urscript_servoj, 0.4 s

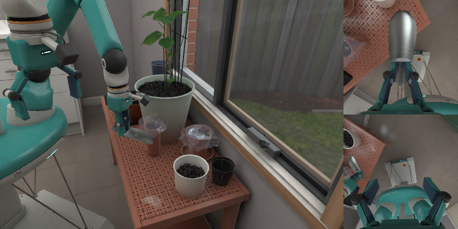R joints -27 28 74 -18 87 40, 485 -84 480, 0 0 -100, -18 -98 0, 96. L joints -4 25 120 -33 37 33, 439 192 249, 6 -2 -100, 5 -100 3, 17. Torso joints 439. Camera 861 -362 702, -35 79 -50, 91 42 2
servoj([-0.4658, 0.4899, 1.2961, -0.3125, 1.5234, 0.6920]) # right
rq_move(0) # right
servoj([-0.0728, 0.4351, 2.1022, -0.5682, 0.6431, 0.5827]) # left
rq_move(209) # left
set_torso([0.439])

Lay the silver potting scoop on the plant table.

servoj([-0.4655, 0.4907, 1.2946, -0.3117, 1.5250, 0.6916]) # right
servoj([-0.0484, 0.7398, 1.9986, -0.9781, 0.5168, 0.7830]) # left
rq_move(255) # left
